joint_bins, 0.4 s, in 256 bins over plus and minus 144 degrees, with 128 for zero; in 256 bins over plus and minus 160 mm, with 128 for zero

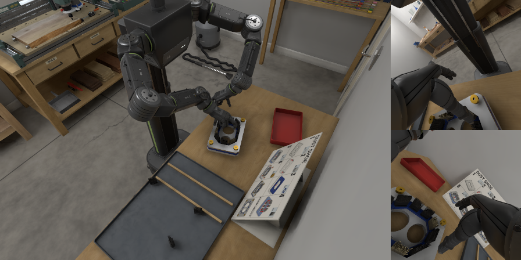R joints 87 41 -123 123 13 -61 98, 472 -100 1015, 17 1 -98, 95 27 17, 81, tips 13 -11 103, 20 89 104, 5 89 105, -8 33 56, -18 33 50. L joints 78 26 -109 95 117 -65 -94, 363 34 981, -1 0 -100, 87 48 0, 81, tips 13 11 103, 20 -89 104, 5 -90 105, -8 -33 56, -18 -33 50. Torso joints 886. Base. Camera 823 -736 1873, -41 48 -78, 80 59 -5

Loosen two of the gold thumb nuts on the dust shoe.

128 128 126 129 133 123 137 255 128 128 128 128 128 128 128 128 128 128 128 128 128 128 128 128 128 128 128 128 128 128 255 128 128 128 128 128 128 128 128 128 128 128 128 128 128 128 128 128 128 128
